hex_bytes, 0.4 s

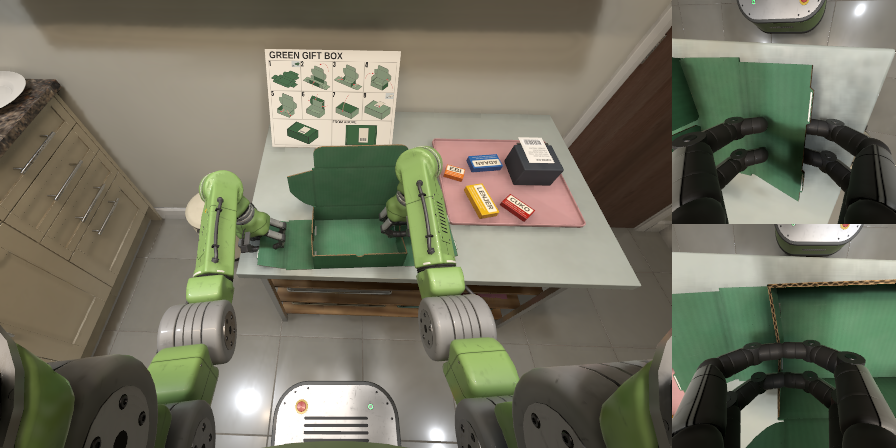R 170 708 435, 1 100 2, -100 1 -3, 0, tips 18 -6 128, 18 4 128, -18 5 130, -18 -5 130. L -187 761 424, 24 97 1, -97 24 -3, 33, tips 18 25 130, 18 -24 130, -18 -24 130, -18 24 130. Base. Head 0 57. Camera 768, 0 84 54, 100 0 0

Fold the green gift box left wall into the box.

800800800800800800FFF8008008008008008008008008008008008007F761F862800800800C828007DF80380083A7F180083A7F28007CA7F2800800800800800
